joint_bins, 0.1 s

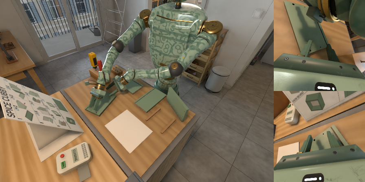R joints 66 18 -71 48 46 -35 -112, 739 -167 51, 75 16 -65, -8 -94 -34, 50. L joints 63 -9 -92 57 19 -43 -79, 571 -190 50, 67 -48 -56, -35 -88 33, 50. Torso joints 339. Base. Camera 992 400 704, -57 -45 -68, -62 79 -1

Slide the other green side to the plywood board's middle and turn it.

128 128 128 128 128 128 128 117 128 128 128 128 128 128 128 116 128 128 128 128
